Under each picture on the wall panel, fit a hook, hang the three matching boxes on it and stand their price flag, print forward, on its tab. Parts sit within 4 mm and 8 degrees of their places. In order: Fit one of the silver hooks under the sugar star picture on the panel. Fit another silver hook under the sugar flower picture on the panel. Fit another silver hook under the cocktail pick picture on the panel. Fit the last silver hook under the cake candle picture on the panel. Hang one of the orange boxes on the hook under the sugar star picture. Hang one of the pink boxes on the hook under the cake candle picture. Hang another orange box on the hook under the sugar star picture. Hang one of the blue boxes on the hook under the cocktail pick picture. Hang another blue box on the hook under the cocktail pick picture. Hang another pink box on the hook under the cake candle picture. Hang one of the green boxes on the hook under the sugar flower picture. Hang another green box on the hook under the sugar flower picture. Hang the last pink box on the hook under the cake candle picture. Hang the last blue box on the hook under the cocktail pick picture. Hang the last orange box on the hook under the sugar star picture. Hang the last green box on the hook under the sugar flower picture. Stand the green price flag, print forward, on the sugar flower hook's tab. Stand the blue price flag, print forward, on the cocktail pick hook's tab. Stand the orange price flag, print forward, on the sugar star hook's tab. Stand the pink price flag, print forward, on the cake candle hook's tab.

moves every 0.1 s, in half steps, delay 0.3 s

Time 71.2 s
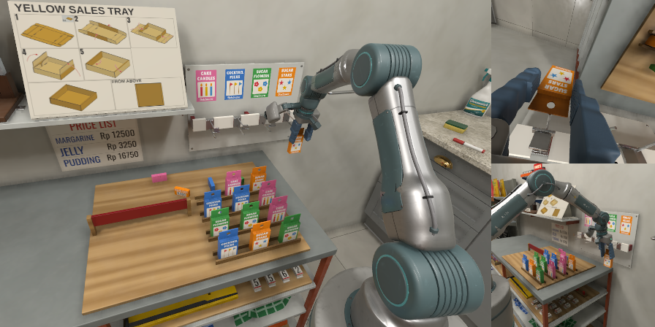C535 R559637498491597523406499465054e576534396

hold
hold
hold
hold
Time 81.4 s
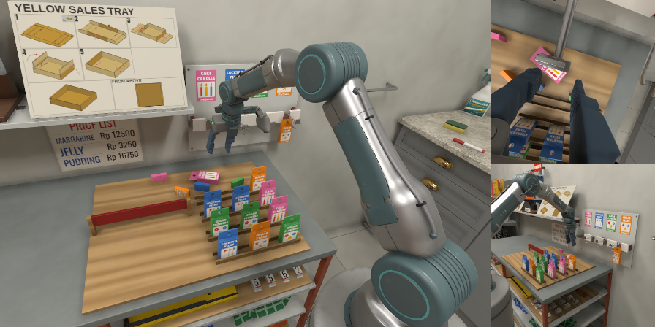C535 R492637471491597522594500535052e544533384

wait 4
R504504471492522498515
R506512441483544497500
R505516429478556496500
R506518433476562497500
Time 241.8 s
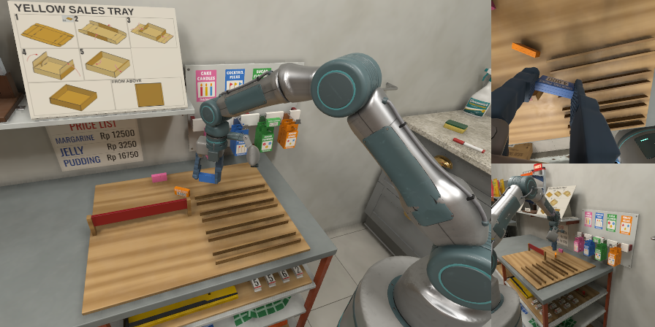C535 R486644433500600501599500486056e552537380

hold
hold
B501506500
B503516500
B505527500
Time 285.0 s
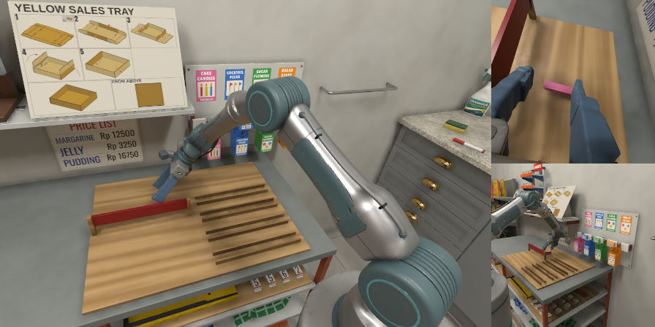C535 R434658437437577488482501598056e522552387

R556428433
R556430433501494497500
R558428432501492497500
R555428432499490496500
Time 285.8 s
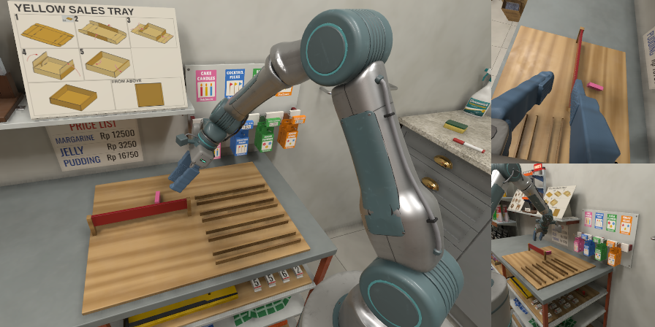C535 R456629411441579484474500597034e541518363

R462494465519436468500
R446510481523434470500
R438520491527434475500
R437526499530434480500
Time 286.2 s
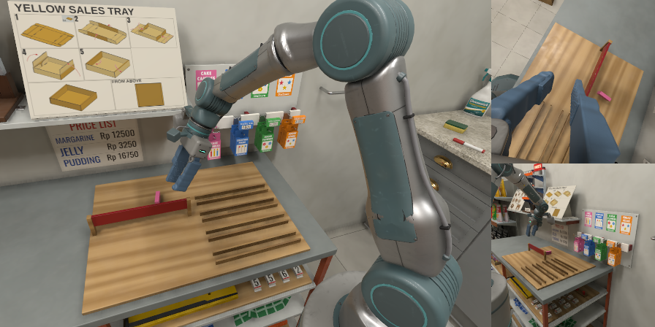C535 R458619396463589475443500582034e543513354

R436532509532434483500
R439542524534436487500
R443556541536438493500
R457564558531446499500
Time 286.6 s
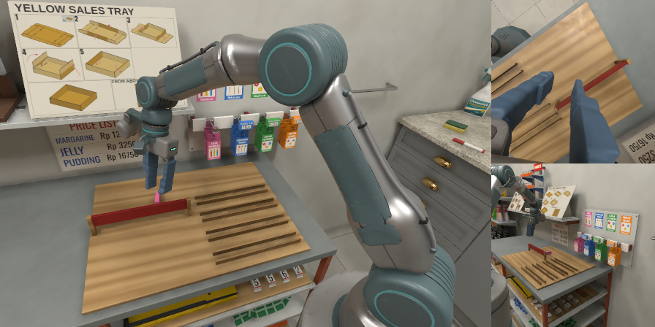C535 R446623395489598481413500550034e525523356

R474570573523460502500
R490572582517472503500
R500572582514480503500
R506568580511486502500
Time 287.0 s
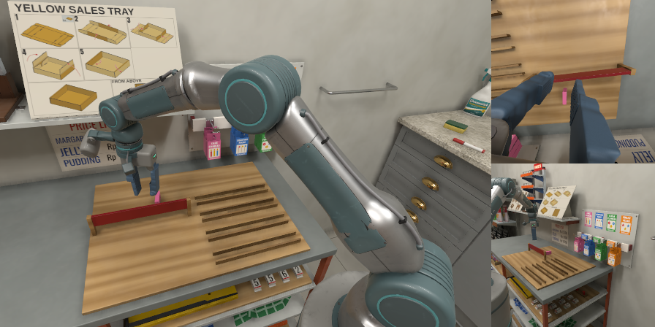C535 R433637405501600505400501502034e511536356

R505564576509488503500
R506554563507490503500
R505536543505492504500
R504516524504496502500
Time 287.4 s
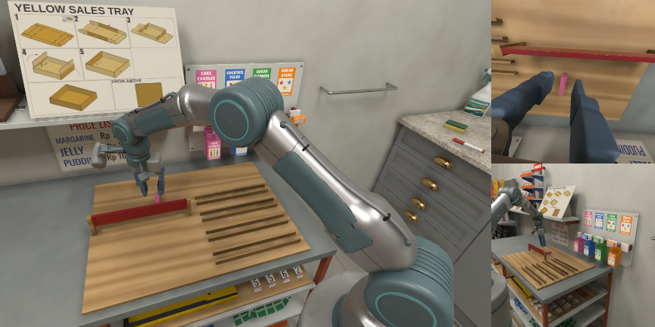C535 R432653423499599514401501487034e506548364

hold
hold
hold
hold
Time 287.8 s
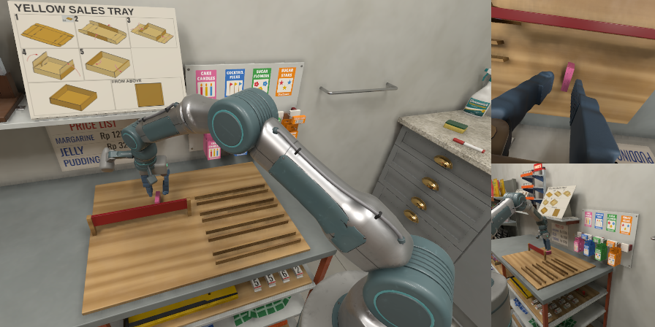C535 R432660431497599517402500482034e505555369

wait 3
R504520499
R506542501
R507546503
R508532504499500503500
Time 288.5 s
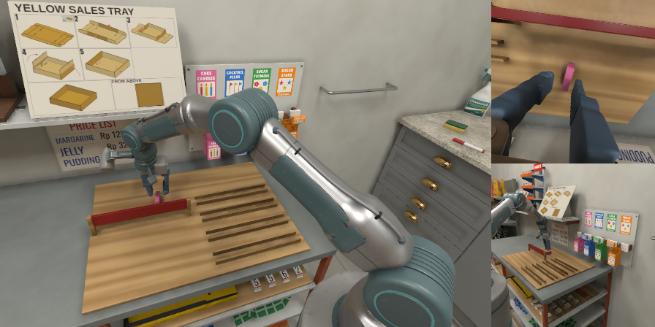C535 R432660431497598517402500482034e505555369

R508518502
R507508500500500500477
hold
R502498499
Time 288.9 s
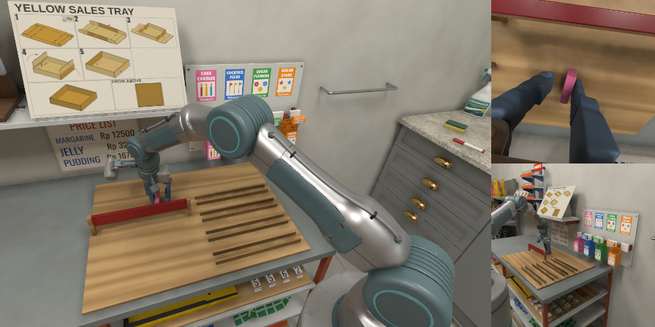C535 R433669432496599517402499482034e503559371

hold
R504492499
R508468502500498500500
R517438503500492500497
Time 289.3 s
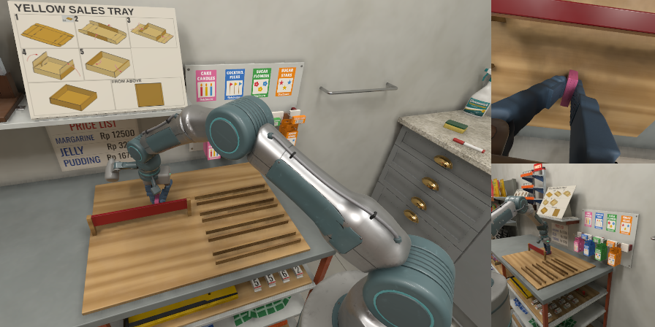C535 R433670432497599517402500482013e503559371

R541420507501482502500
R564416513500472500500
R574416518500464500500
R577420521499458498500
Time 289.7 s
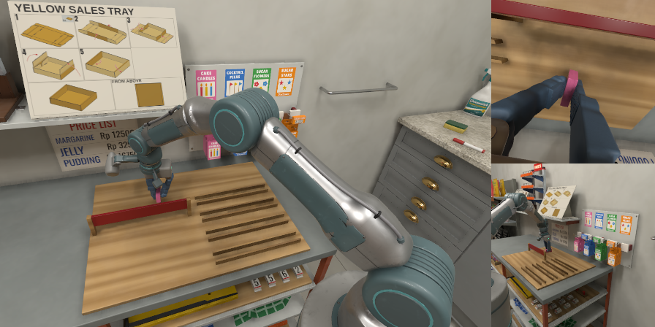C535 R435664432496599517402500479013e505555371

R578424523499450498500
R580426526501442497500
R582428529501434497500
R582432532501428497500
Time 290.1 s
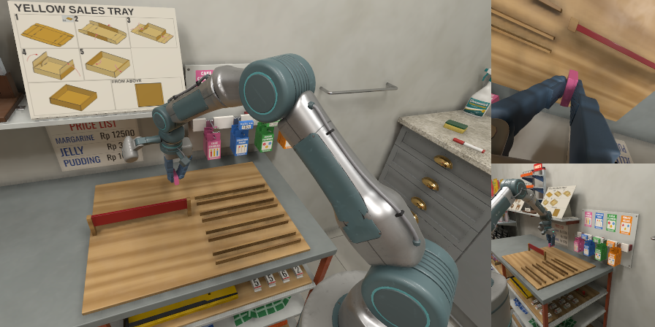C535 R451645436491598515413500451013e518538370

R579434539500424500500
R574434546501424497500
R562432560501426497500
R548434571502430499500
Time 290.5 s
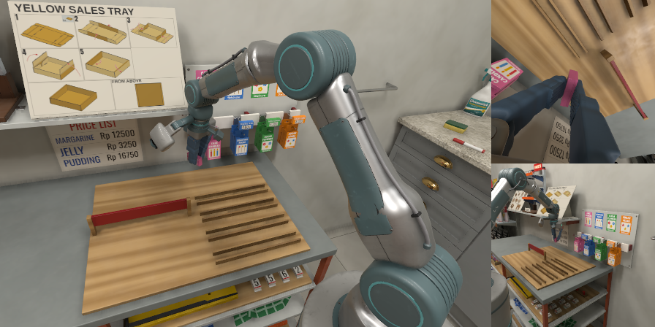C535 R468630443485598510448501415013e532527370

R534442583502436499500
R520448588502442499500
R511460582502450499500
R510476568502458499500
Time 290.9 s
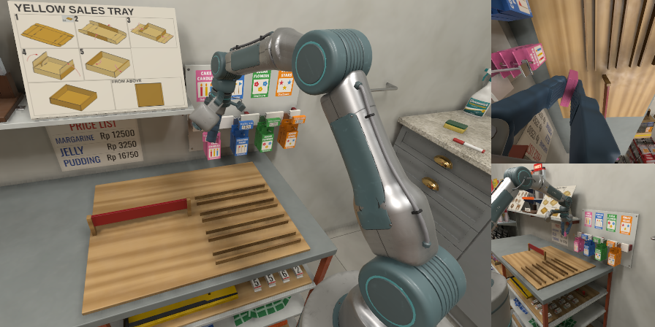C535 R481616457482598501500501400013e541527376

R507502539502476499500
R501520512502492499500
R498516497
hold
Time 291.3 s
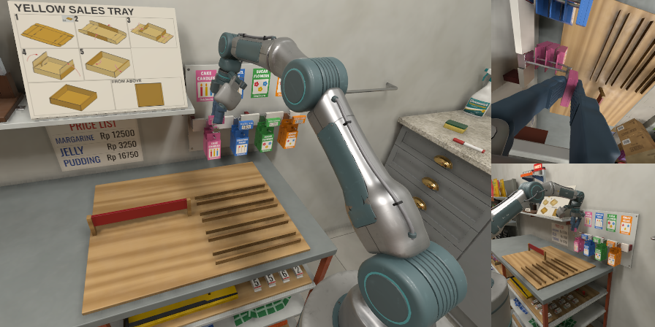C535 R483609473483598495534501406013e539542390

hold
hold
hold
hold
R501498497
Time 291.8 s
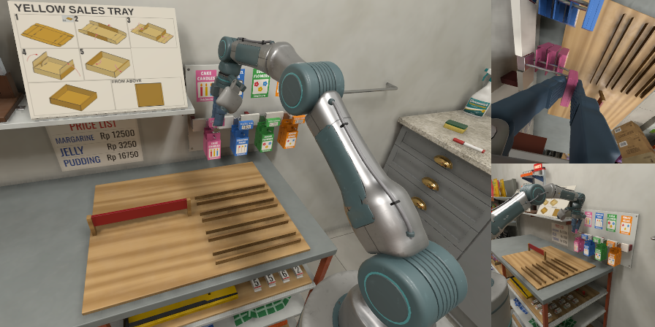C535 R483612474483598495535502406013e539545392

hold
hold
R501498497
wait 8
R502504496499500498500
R501508494
R499510496499500498500
R501508497
R502508499
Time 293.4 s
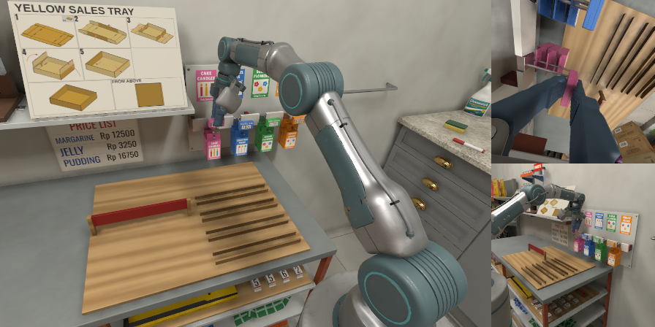C535 R483613474484599495535501406013e538545392

R501508497
R501504497
hold
hold
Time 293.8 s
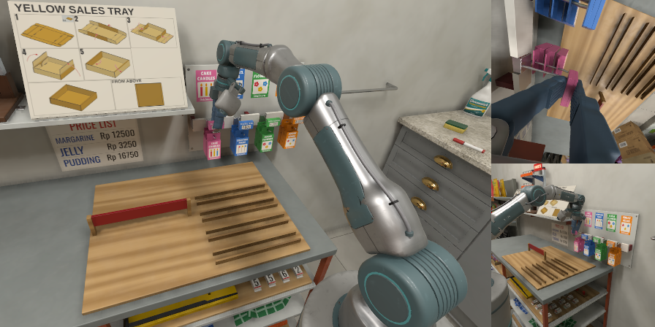C535 R483615474485599494535500406013e538546393

R502506496
R502514496500500500511
R501510497
hold
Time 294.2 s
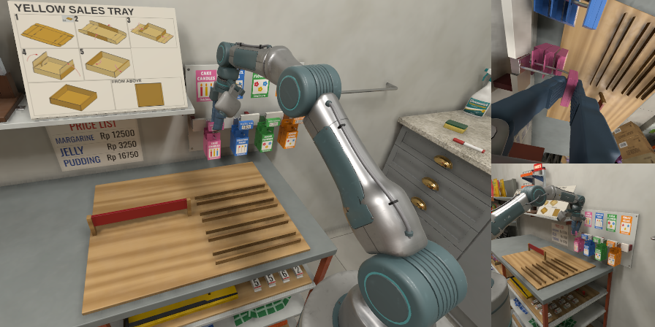C535 R483616474484599494535500406013e538546393

hold
R502494496
R504472492
R508450483502500499540
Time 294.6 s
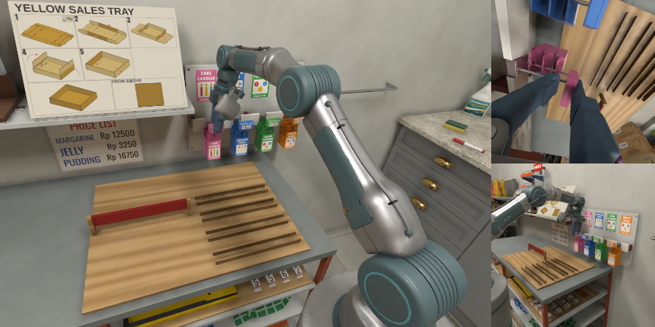C535 R483618474485599494535500406024e538547393

R519448453502500499540
R528460423500500500540
R535470409500500500540
R537478408500500500540
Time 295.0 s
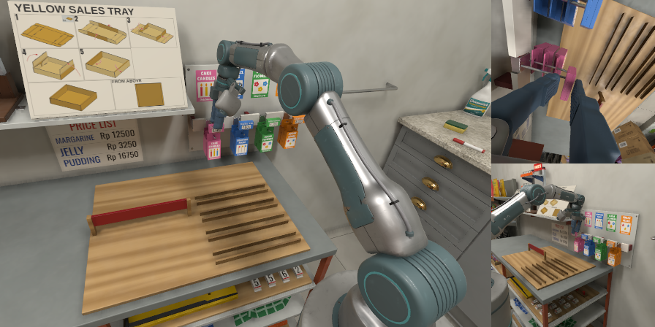C535 R483613472485599495535500406024e539544391

R534482414498500501526
R528482423
R521486445499500498500
R513492465
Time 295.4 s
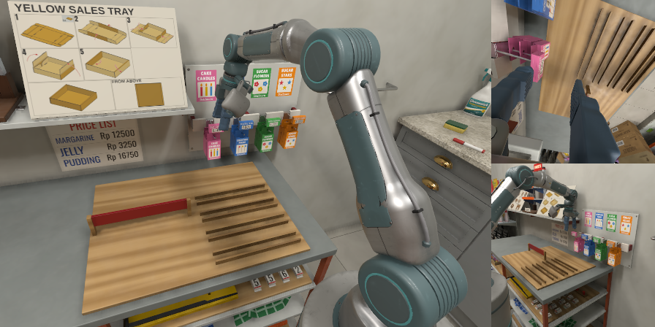C535 R490607455485599496535501406068e546524376

R506496484
hold
hold
hold
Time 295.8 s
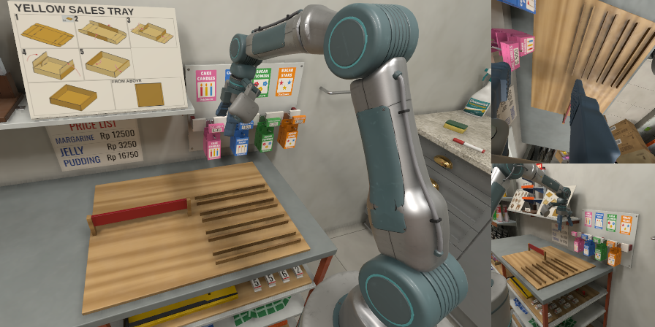C535 R494604442484599496535501406090e551516365

hold
hold
R502496499
hold
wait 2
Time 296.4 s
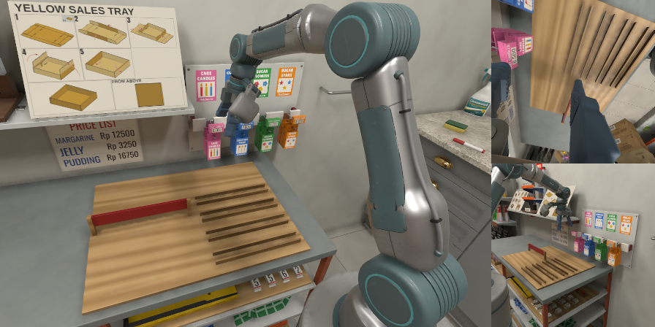C535 R495604442485599495535501406090e551515365

hold
hold
hold
hold
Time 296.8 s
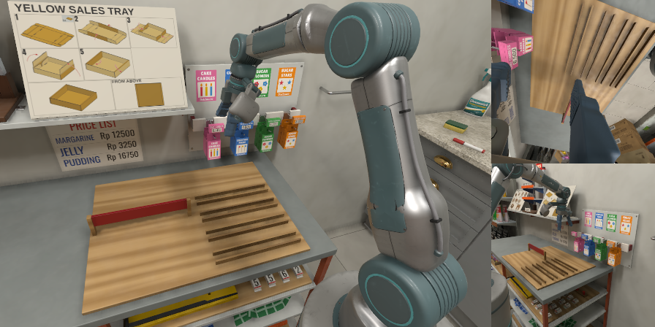C535 R495604442485599495535501406090e551515365

hold
hold
hold
hold
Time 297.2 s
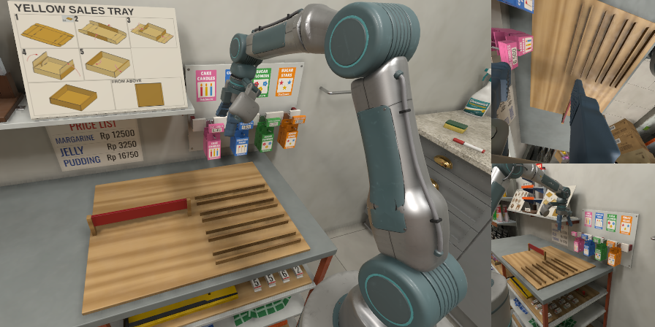C535 R495604442485599495535501406090e551515365

done
